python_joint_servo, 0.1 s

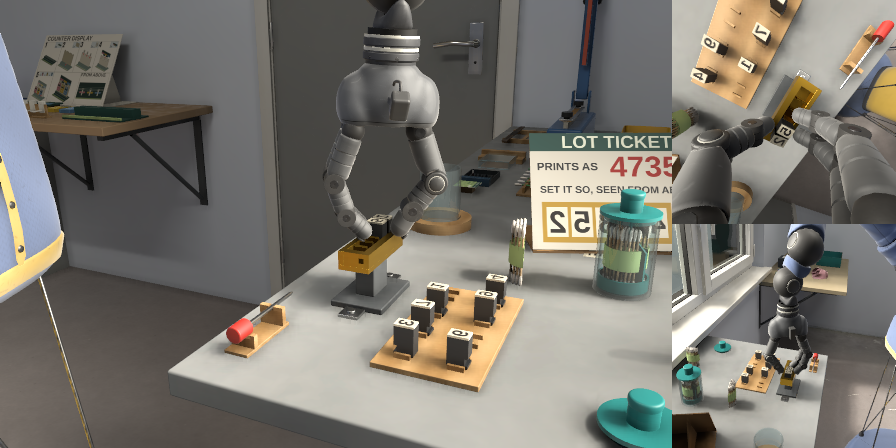R joints 131 5 -123 113 -47 30 7, 602 112 92, -7 0 -100, -98 -17 6, 24, tips 0 -24 176, 15 20 177, -15 24 178. Torso joints 503. Camera 669 -582 311, -16 94 -31, 99 16 -2
arm.servo_j([2.281, 0.083, -2.151, 1.980, -0.818, 0.524, 0.125])
arm.gripper.move(0.024)
arm.move_thumb(0.000, -0.024, 0.176)
arm.move_index(0.015, 0.020, 0.177)
arm.move_middle(-0.015, 0.024, 0.178)
torso.move(0.503)

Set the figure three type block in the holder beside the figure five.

arm.servo_j([2.288, 0.086, -2.145, 1.979, -0.822, 0.533, 0.124])
arm.gripper.move(0.026)
arm.move_thumb(0.000, -0.025, 0.176)
arm.move_index(0.015, 0.022, 0.178)
arm.move_middle(-0.015, 0.023, 0.178)
